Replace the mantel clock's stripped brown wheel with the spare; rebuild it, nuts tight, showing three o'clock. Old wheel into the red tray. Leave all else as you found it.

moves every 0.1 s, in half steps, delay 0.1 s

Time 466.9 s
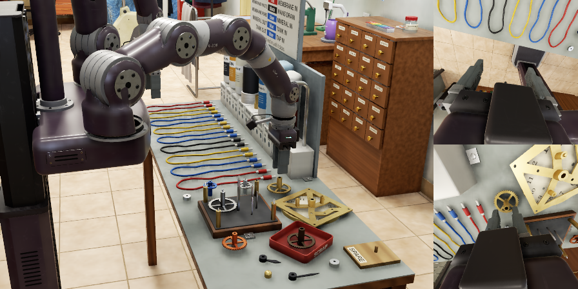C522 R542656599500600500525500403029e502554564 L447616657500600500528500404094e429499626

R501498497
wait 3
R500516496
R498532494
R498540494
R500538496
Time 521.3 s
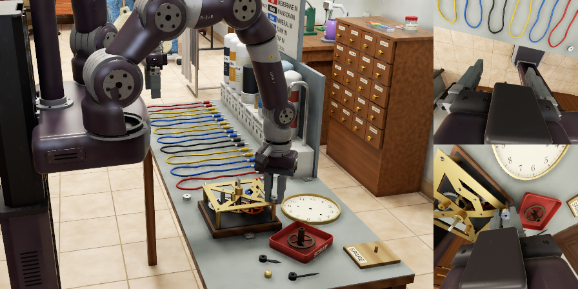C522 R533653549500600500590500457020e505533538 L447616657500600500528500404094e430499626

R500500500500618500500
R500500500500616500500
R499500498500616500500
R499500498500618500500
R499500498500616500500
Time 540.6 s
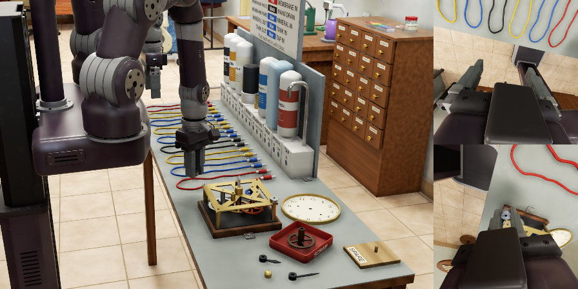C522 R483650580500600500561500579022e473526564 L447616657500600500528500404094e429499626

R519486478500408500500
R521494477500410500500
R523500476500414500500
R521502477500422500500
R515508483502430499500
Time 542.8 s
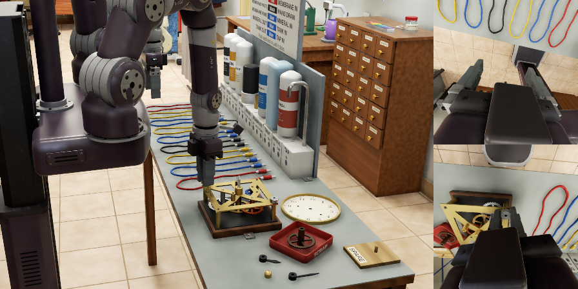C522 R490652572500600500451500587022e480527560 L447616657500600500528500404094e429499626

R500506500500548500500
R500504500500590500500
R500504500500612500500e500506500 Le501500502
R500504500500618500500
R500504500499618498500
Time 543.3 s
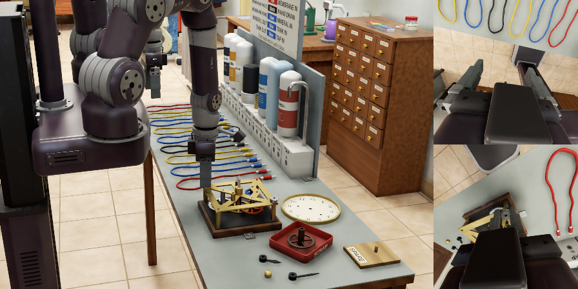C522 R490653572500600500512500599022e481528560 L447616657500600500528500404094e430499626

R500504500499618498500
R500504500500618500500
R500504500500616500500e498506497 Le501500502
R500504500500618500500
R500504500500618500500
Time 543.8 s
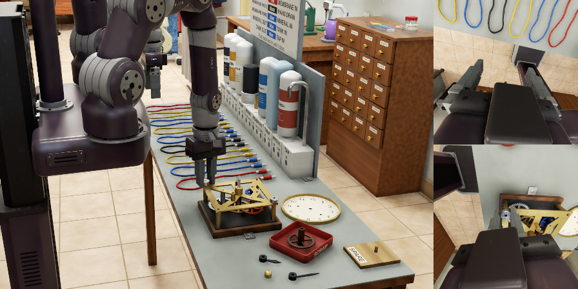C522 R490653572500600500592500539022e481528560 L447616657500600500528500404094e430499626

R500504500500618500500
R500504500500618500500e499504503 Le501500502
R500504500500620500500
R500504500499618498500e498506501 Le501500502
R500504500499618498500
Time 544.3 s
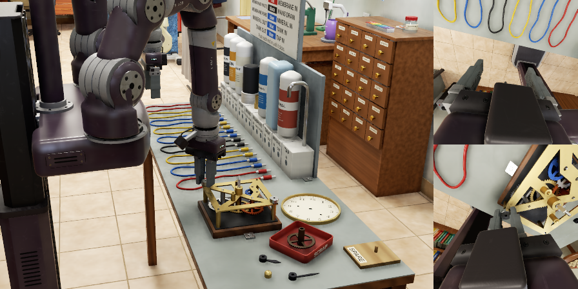C522 R490653572500600500578500438022e481528560 L447616657500600500528500404094e430499626

R500504500502618499500
R500504500502618499500
R502504499500616500500
R502504499500618500500
R502504499500618500500
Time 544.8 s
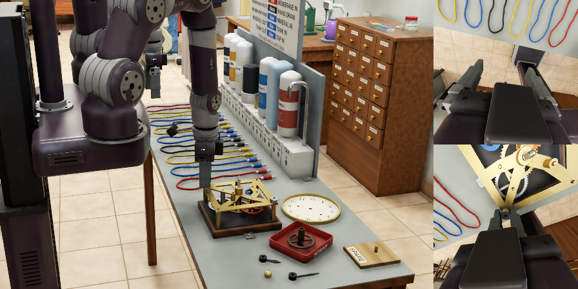C522 R490653572500600500485500401022e481528560 L447616657500600500528500404094e430499627

R502504499499618498500
R502504499499618498500
R502504499499616498500
R502504499499618498500
R502504499499618498500
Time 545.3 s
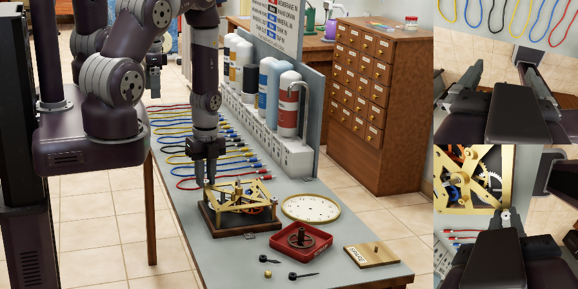C522 R490653572500600500406500465022e483527563 L447616657500600500528500404094e430499626

R502504499500610500500
R502504499500570500500
hold
hold
hold
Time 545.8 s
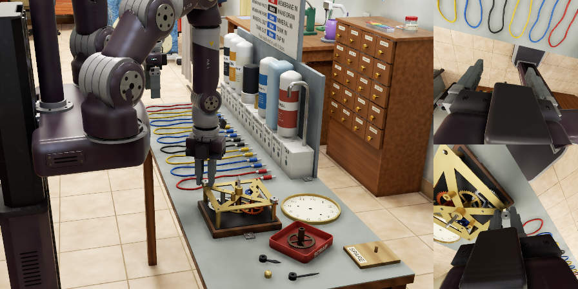C522 R490653572499600500403499526021e484527565 L447616657500600500528500404094e430499627

R499504498500502500514
R499504498500502500507
hold
R502498499
R501496497502474499500
R499498498502430499500
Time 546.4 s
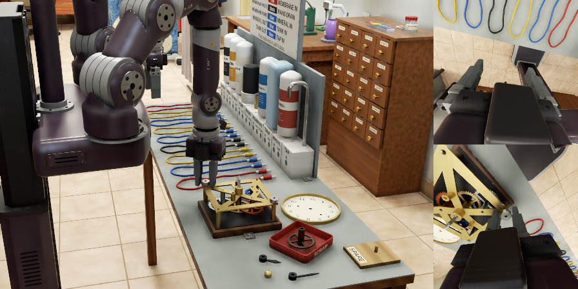C522 R490654572499600500404499527028e485528565 L447616657500600500528500404094e430499626

R499498498502398499500
R498500497500386500500
R499498498500384500500e506498510 Le499500498
R500498500500384500500
R499500498500386500500
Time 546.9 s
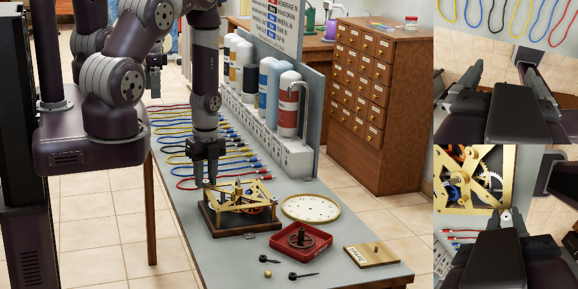C522 R490654572500600500417500445028e484527565 L447616657500600500528500404094e430499626

R498500497500386500500
R499498498500386500500
R498498497500384500500
R498498497500384500500
R499498498500386500500
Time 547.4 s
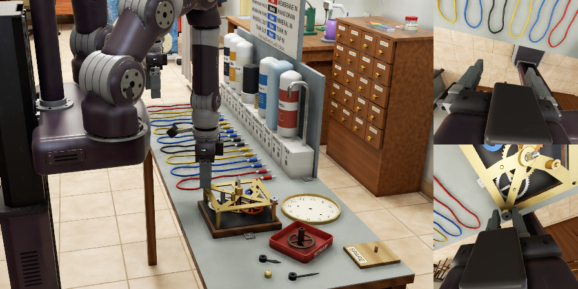C522 R490654572500600500508500400028e484528565 L447616657500600500528500404094e430499626

R499498498500384500500
R499500498501386502500
R499500498501386502500
R500498496500386500500
R501498497500384500500
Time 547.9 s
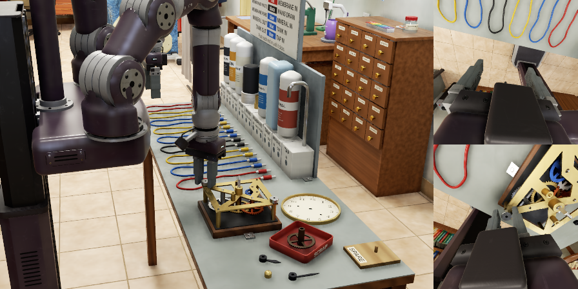C522 R490654572499600500590501457028e485527565 L447616657500600500528500404094e430499626

R499498498500386500500
R499498498500386500500
R499498498502386499500
R498498497502386499500
R499498498500386500500
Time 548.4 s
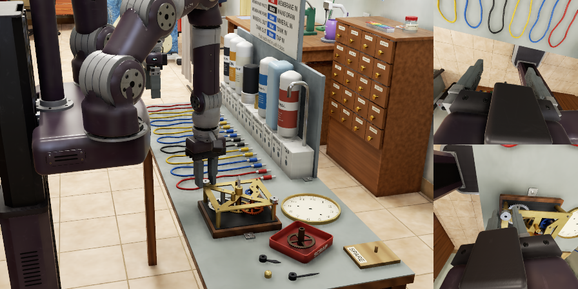C522 R490654572500600500581500558028e485527565 L447616657500600500528500404094e430499626

R499498498500386500500
R499500498501386502500
R499498498501386502500
R501498497502384499500
R501498497502410499472
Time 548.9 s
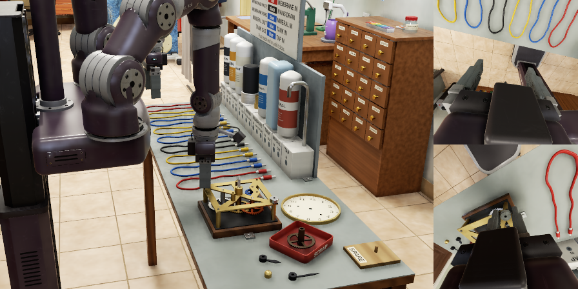C522 R490654572499600500490500600028e485527566 L447616657500600500528500404094e430499626

R499498498500456500500
hold
hold
R499498498500528500500
R499498498500572500500
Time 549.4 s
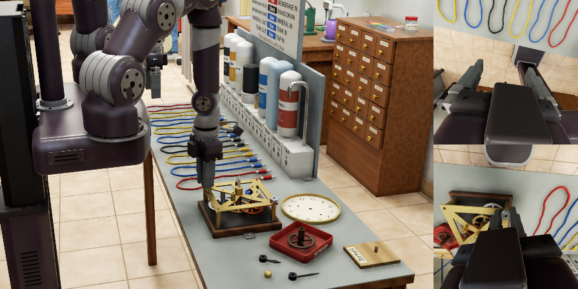C522 R490654572500600500450500587022e485527565 L447616657500600500528500404094e430499626

R497498499500604500500
R497500499500616500500
R497500499499618498500
R497500499499618498500
R498500501500618500500
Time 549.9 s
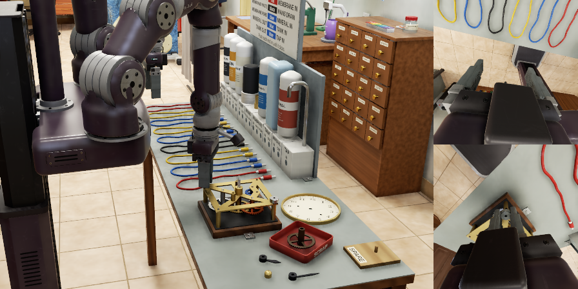C522 R490654572500600500533500595022e484527565 L447616657500600500528500404094e430499626

R498500501500618500500
R498500501500618500500
R498500501500618500500
R498500501500618500500
R500500500500618500500
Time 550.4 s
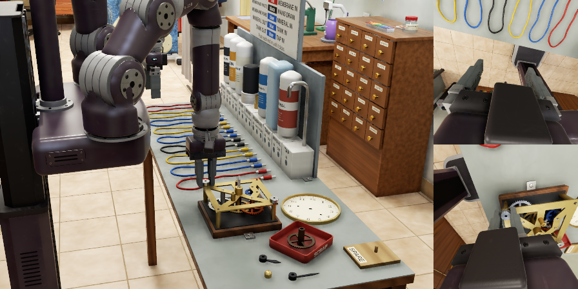C522 R490654572500600500598500518022e485527565 L447616657500600500528500404094e430499626

R500500500502618499500
R500500500502618499500
R500500500500620500500
R500500500500620500500
R500500500500618500500
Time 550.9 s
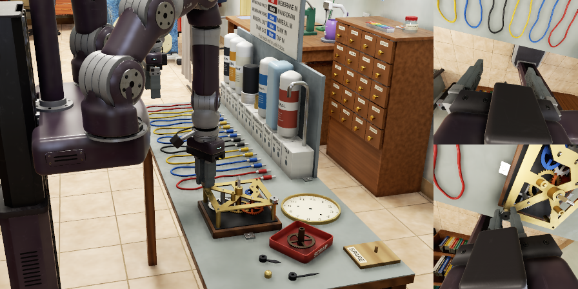C522 R490654572500600500564500423022e485527565 L447616657500600500528500404094e430499626

R500500500499616498500
R500500500499616498500
R500500500500614500500
R500500500500618500500
R500500500500618500500
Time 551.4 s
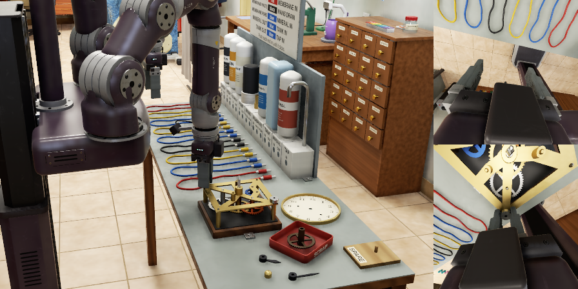C522 R490654572500600500464500407021e485527565 L447616657500600500528500404094e430499626

R500500500500616500500
R502500499500614500500
R502500499499616498500
R502500499499614498500
R500500500500588500500
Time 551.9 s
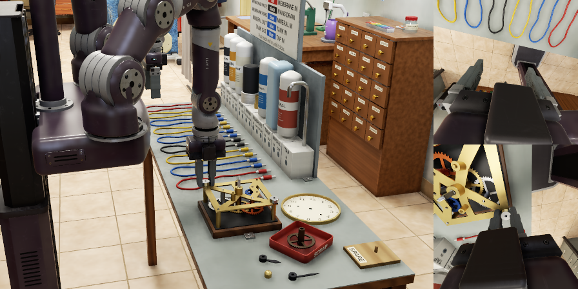C522 R490654572500600500401500487021e484527565 L447616657500600500528500404094e430499626

R500500500502546499500
hold
hold
hold
R500500500500498500514
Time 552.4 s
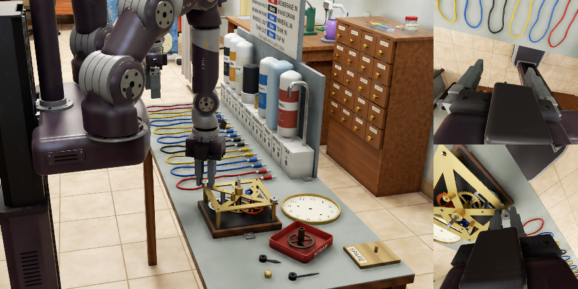C522 R490654572500600500404500528021e484527565 L447616657500600500528500404094e430499626

R500500500500498500507
hold
hold
R500498496500474500500
R500498496500430500500
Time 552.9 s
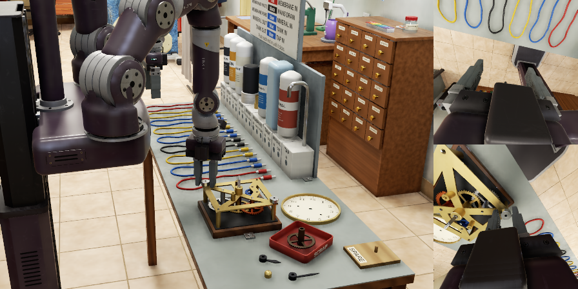C522 R490654572500600500403500525028e484528565 L447616657500600500528500404094e430499626

R499498498500396500500
R499500498500386500500
R499500498500384500500
R499498498501384502500
R499498498501384502500
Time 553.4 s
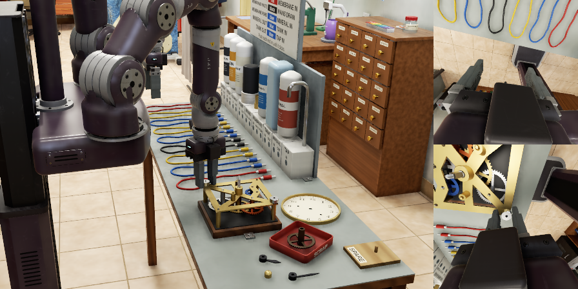C522 R490654572500600500423500436028e485528566 L447616657500600500528500404094e430499626

R499498498501386502500
R498500497500386500500
R499498498502386499500
R499498498500386500500
R499498498500384500500
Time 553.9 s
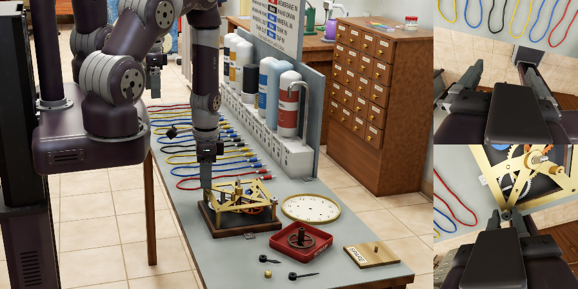C522 R490654572500600500517500402028e484528565 L447616657500600500528500404094e430499626

R501500497500384500500
R499500498500386500500e498500497
R499498498500386500500e498500497
R499498498500384500500e500498500
R499498498500384500500e504500502
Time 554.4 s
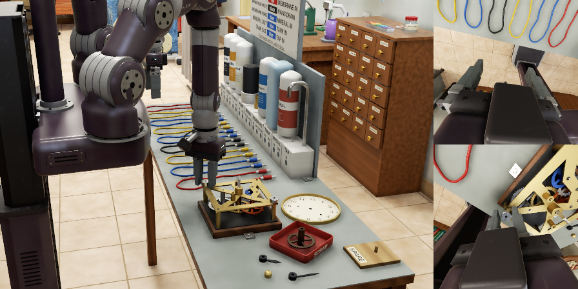C522 R490654572500600500594500467028e484528565 L447616657500600500528500404094e430499626

R499500498500384500500e502502503
R501498497500386500500e501500502
R501498497500386500500e500500500
R499498498500384500500e500500500
R499498498500386500500e498502501
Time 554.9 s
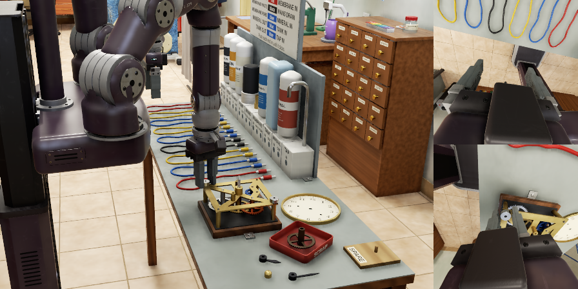C522 R490654572500600500575500566028e484528565 L447616657500600500528500404094e430499627

R499498498500386500500e499500498
R499498498500388500500e499500498
R500498500501386502500e475506464 Le501500502
R500498500501384502500
R500498496498410501472
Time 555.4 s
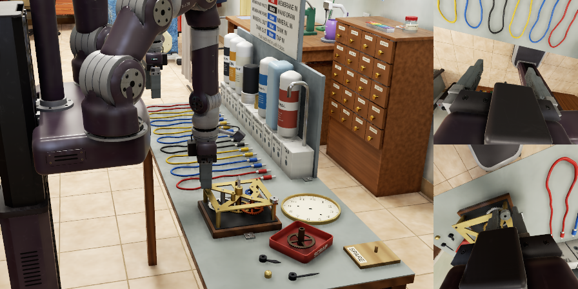C522 R490654572501600501479499598028e483528564 L447617657500600500528500404094e430499627

R501500497498456501500e476508470
R500500500500490500500e472508463
Re473508465
R500500500500524500500e501500502
R500500500500568500500 Le497504495
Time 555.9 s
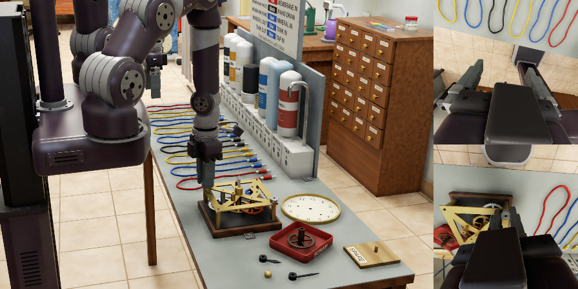C522 R490654572500600500453500588022e484527565 L447616657500600500528500404094e430499627

R500500500500602500500
R500500500500616500500
R500500500500618500500
R500500500500618500500
R500500500499616498500
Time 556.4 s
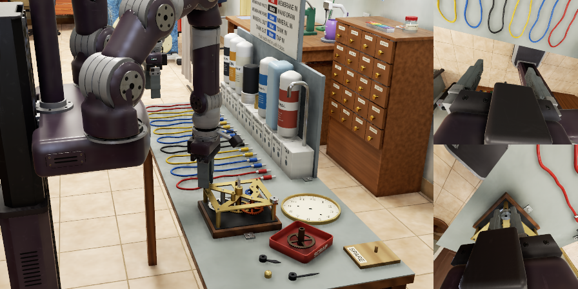C522 R490654572500600500543500590022e485528565 L447616657500600500528500404094e430499626

R500500500499618498500
R500500500500618500500e502500503
R500500500500618500500e504500502
R500500500500616500500e504500502
R500500500500618500500e501500502
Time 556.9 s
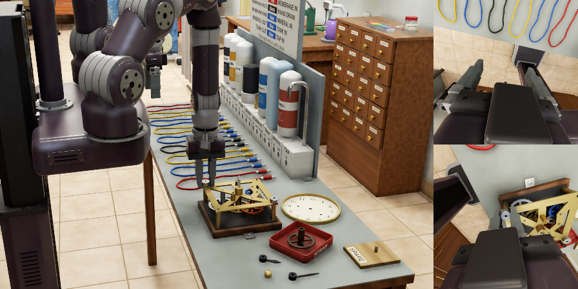C522 R490654572500600500600500507022e484528565 L447616657500600500528500404094e430499627

R500500500500618500500e499502498
R500500500500618500500
R500500500500618500500
R500500500500618500500
R500500500499616498500
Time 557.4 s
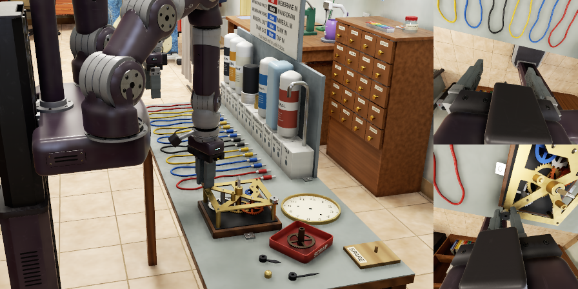C522 R490654572499600500555500416022e485527565 L447616657500600500528500404094e430499627

R500500500499616498500
R500500500499616498500e493504493 Le501500502
R500500500500616500500
R502500499500616500500
R502500499500616500500
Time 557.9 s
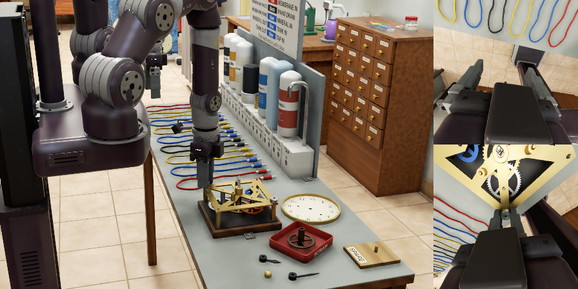C522 R490654572500600500454500411022e484528565 L447616657500600500528500404094e430499627

R502500499499616498500
R502500499499616498500
R502500499499618498500
R502500499501616497500
R502500499501590497500
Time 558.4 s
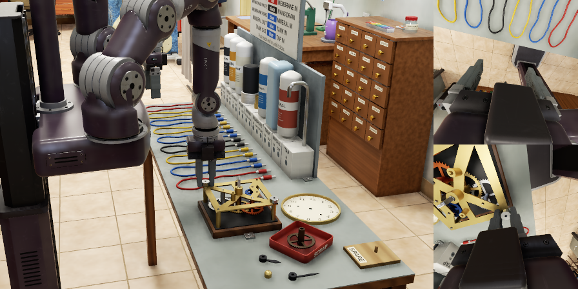C522 R490654572499600500400499497022e485528565 L447616657500600500528500404094e430499627

R501500497502546499500
R501500497500512500500
hold
hold
hold
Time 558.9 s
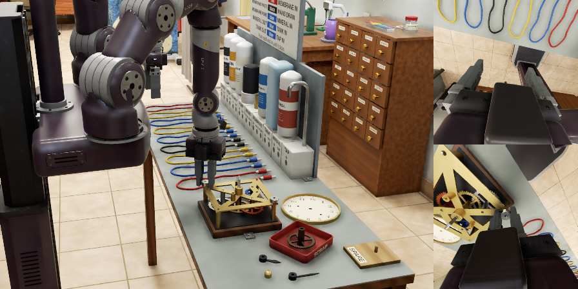C522 R490654572500600500404500527022e485528565 L447616657500600500528500404094e430499627

R500500500500498500514
R499500498500498500507
hold
R501500497502500499500
R499500498502474499500
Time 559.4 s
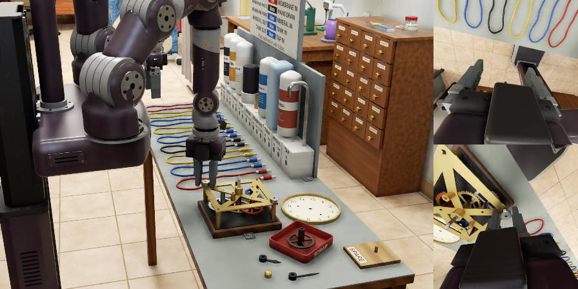C522 R490654572500600500404500527029e485528565 L447616657500600500528500404094e430499627

R499498498500428500500
R499498498500396500500
R499498498500384500500
R499498498500382500500
R499500498501382502500
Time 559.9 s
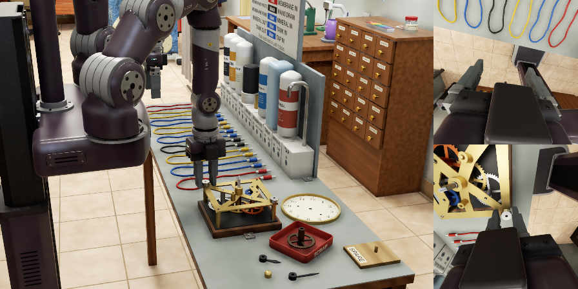C522 R490654572500600500412500453029e484528565 L447616657500600500528500404094e430499627

R498500497501384502500
R500498496500384500500
R499498498500384500500
R499500498500384500500
R499498498500384500500
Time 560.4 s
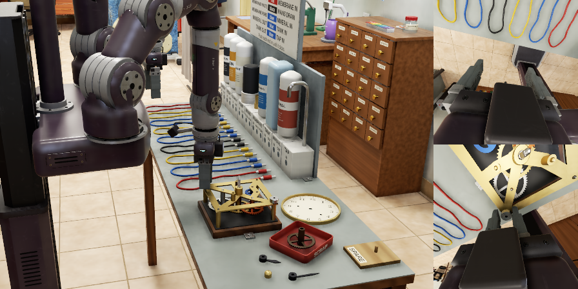C522 R490654572500600500500500400029e484528565 L447616657500600500528500404094e430499627

R499498498500384500500
R499498498501382502500
R499500498501384502500
R499500498500386500500
R499498498500384500500
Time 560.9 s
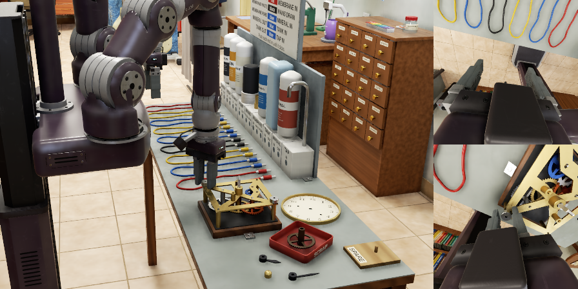C522 R490654572499600500588500452029e485528566 L447616657500600500528500404094e430499627

R499498498500384500500
R498498497500384500500
R499498498502384499500
R501498497503386501500
R501500497500384500500
